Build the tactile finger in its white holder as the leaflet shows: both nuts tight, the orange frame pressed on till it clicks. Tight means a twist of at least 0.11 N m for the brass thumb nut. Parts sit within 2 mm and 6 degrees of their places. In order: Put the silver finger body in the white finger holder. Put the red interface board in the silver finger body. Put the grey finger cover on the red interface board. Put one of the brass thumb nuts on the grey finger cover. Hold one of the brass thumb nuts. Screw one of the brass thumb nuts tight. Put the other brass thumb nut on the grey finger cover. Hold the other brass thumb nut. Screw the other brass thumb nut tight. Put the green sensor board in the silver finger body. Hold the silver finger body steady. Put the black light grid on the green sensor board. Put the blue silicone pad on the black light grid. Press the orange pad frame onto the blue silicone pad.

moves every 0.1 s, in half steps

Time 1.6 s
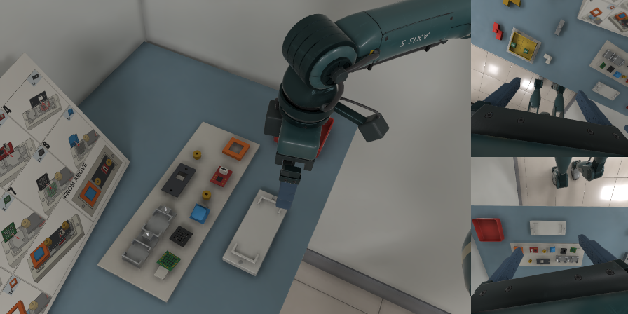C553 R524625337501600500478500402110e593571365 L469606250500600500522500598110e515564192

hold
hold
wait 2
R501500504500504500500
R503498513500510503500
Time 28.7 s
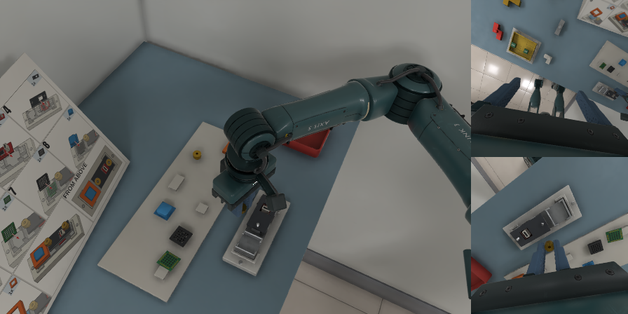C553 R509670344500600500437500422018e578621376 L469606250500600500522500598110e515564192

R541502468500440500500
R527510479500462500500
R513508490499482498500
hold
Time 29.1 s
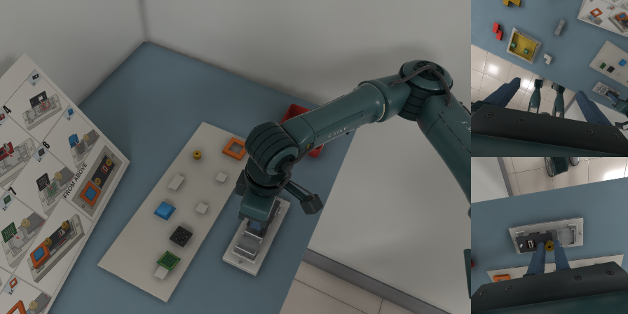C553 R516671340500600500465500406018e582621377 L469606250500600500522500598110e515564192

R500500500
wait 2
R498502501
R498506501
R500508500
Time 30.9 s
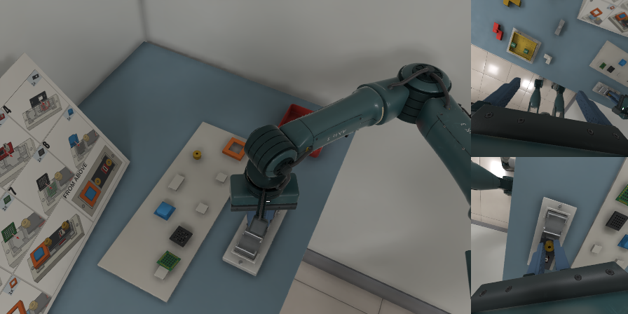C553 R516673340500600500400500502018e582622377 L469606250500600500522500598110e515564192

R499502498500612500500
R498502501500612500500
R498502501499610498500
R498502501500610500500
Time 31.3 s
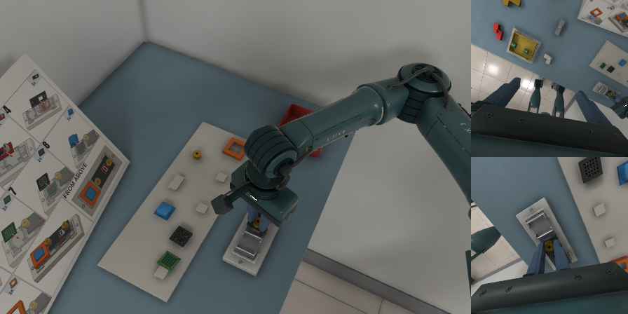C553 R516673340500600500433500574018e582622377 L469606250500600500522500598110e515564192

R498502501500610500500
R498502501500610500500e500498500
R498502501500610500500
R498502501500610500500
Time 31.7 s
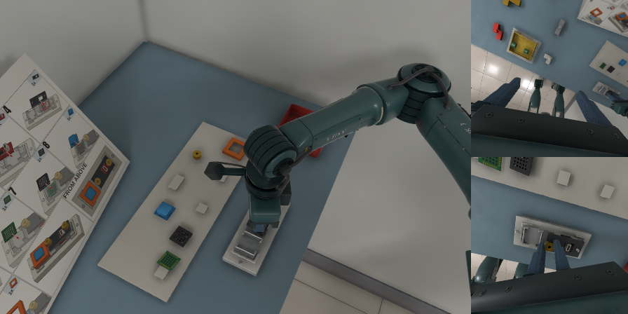C553 R516673340500600500506500600018e582622377 L469606250500600500522500598110e515564192

R498502501500612500500
R498502501500610500500
R498502501500610500500
R498502501500610500500e500498500
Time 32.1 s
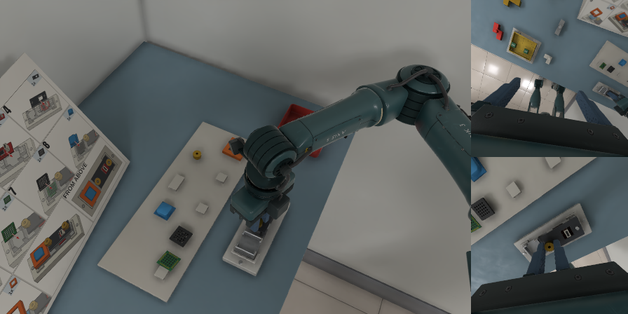C553 R516673339500600500576500564018e582623377 L469606250500600500522500598110e515564192

R498502501500610500500
R500500503500612500500
R500500503500612500500
R500500503500612500500
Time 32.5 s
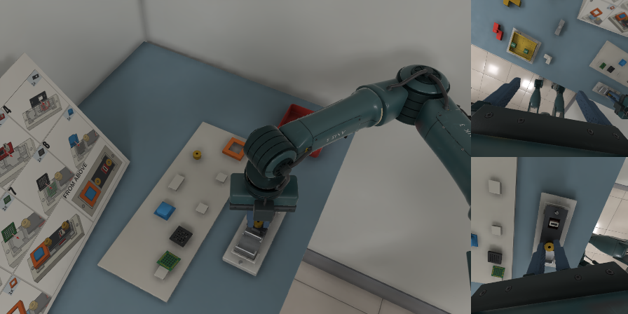C553 R516673340500600500599500489018e582623377 L469606250500600500522500598110e515563192

R498500501500602500500e501494502
R498500501500566500500
R498500501500526500500
hold
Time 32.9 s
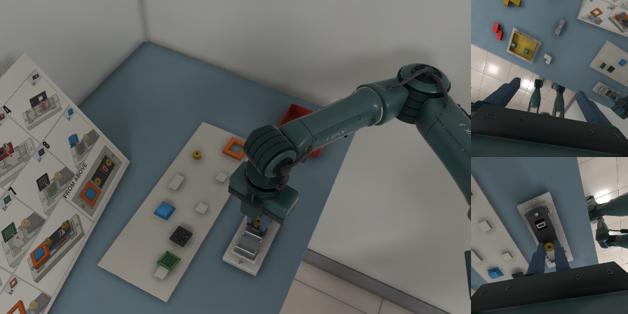C553 R516673340500600500582500443018e582622377 L469606250500600500522500598110e515564192

hold
R500500500501486502510
R500500500501466502507
R500500500500434500500
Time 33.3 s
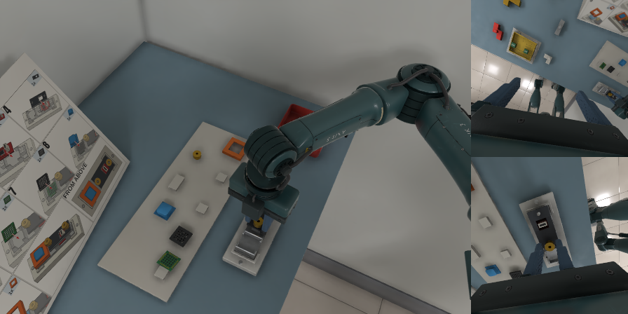C553 R516673340500600500588501452025e582622377 L469606250500600500522500598110e515564192

R500500500500404500500
R500500500500390500500
R502500499500388500500
R500500500500386500500
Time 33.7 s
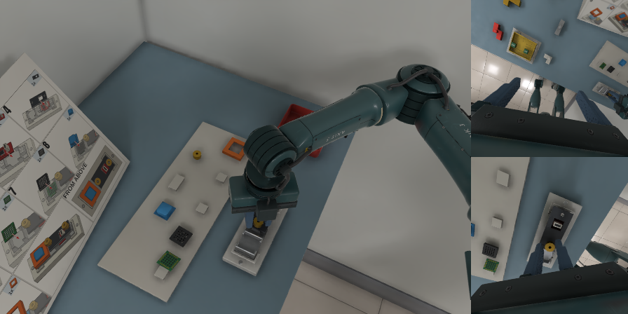C553 R516673340500600500597500525025e582623377 L469606250500600500522500598110e515564192

R500500500500386500500
R500500500500386500500e501492502
R500502500500388500500
R500500500498386501500
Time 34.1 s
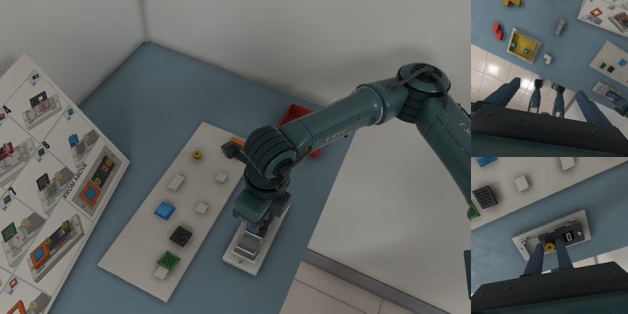C553 R516673340500600501547499588025e582622377 L469606250500600500522500598110e515564192

R500500500498386501500
R500500500501386502500
R500500500501388502500
R499500498500386500500
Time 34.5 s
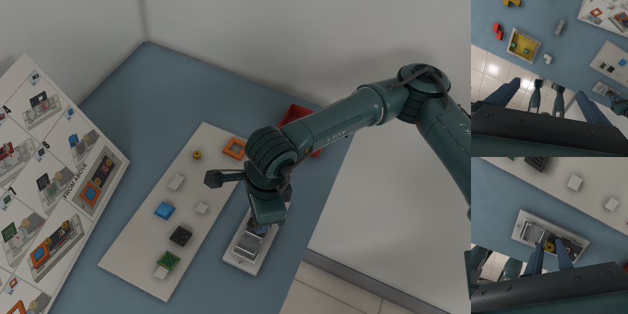C553 R516673340500600501468499595025e582622377 L469606250500600500522500598110e515564192

R500500500500384500500e500494500
R500500500500386500500
R500500500500388500500
R500500500500388500500
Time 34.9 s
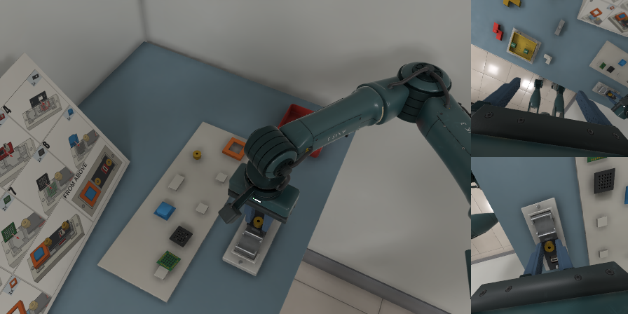C553 R516673340500600500413500548025e582622377 L469606250500600500522500598110e515564192

R500500500500388500500
R500500500500386500500
R500500500500386500500
R500500500500386500500e501492502
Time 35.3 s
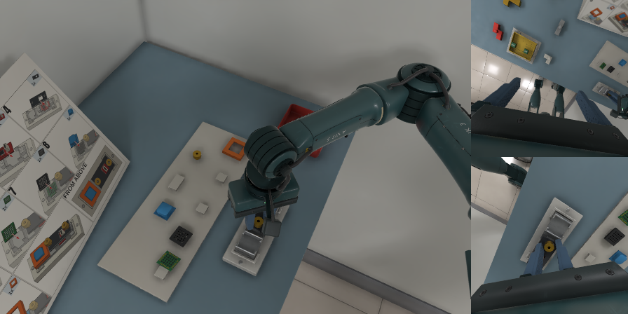C553 R516673340500600500409500460025e582622377 L469606250500600500522500598110e515564192

R500500500500386500500
R500500500500386500500
R500500500500388500500
R500500500500386500500
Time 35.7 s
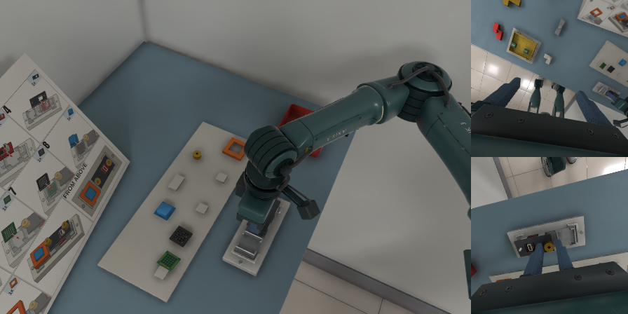C553 R516673340500600500467500405025e582621377 L469606250500600500522500598110e515564192

R500500500500394500475
R500500500500448500500
R500500500500506500500
R500500500500560500500
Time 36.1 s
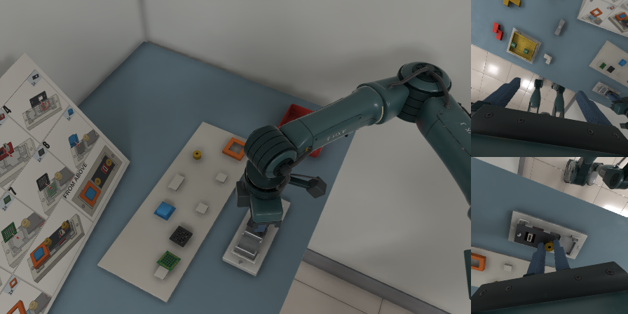C553 R516673340500600500508500400017e582622377 L469606250500600500522500598110e515564192

R500500500500596500500
R500500500500612500500e500496500
R500500500500614500500
R500500500500612500500
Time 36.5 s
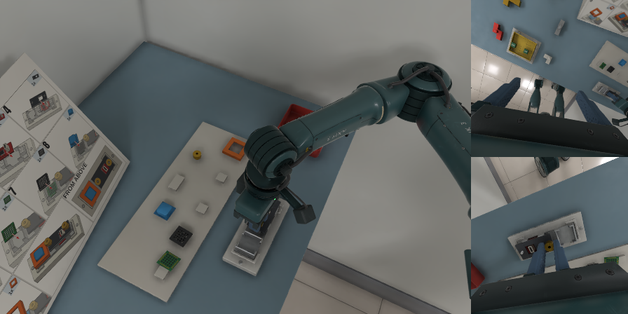C553 R516673340500600500438500421017e582621377 L469606250500600500522500598110e515564192

R500500500500614500500
R500500500500614500500
R500500500500614500500
R500500500500612500500e500498500
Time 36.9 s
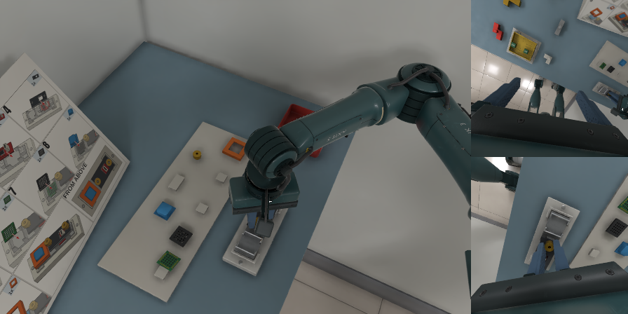C553 R516673340500600500400500493017e582622377 L469606250500600500522500598110e515564192

R500500500500614500500
R500500500500614500500
R500500500500614500500
R498500501500614500500
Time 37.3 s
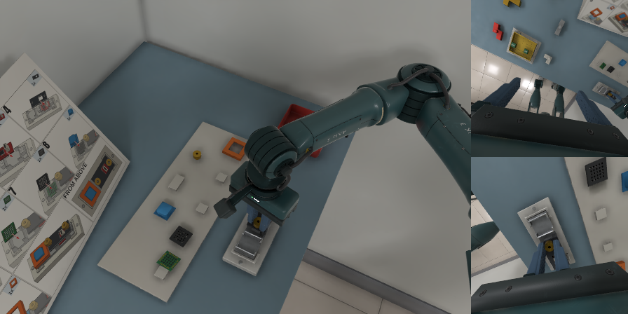C553 R516673340500600500420500560017e582622377 L469606250500600500522500598110e515563191

R498500501500614500500e497496500
R500500500500616500500
R500500500500612500500
R500500500500612500500
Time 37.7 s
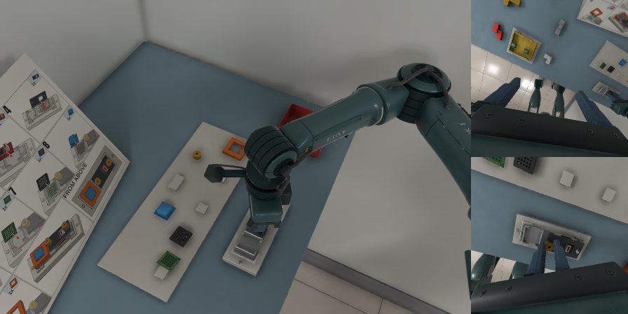C553 R516673340500600500491500600017e582622377 L469606250500600500522500598110e515564192

R498500501500614500500
R498500501500614500500
R500500500500612500500
R500500500500614500500e500496500
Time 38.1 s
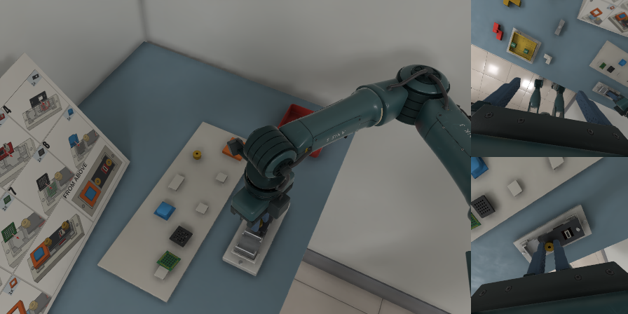C553 R516673340500600500574500567017e582623377 L469606250500600500522500598110e515564192

R500500500500614500500
R500500500500612500500
R500500500500614500500
R500500500500612500500
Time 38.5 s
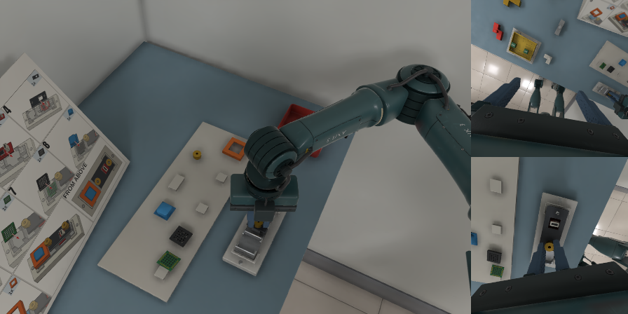C553 R516673340500600501600500501017e582623377 L469606250500600500522500598110e515564192

R500500500500606500500
R500500500500566500500
R500500500498526501500
hold
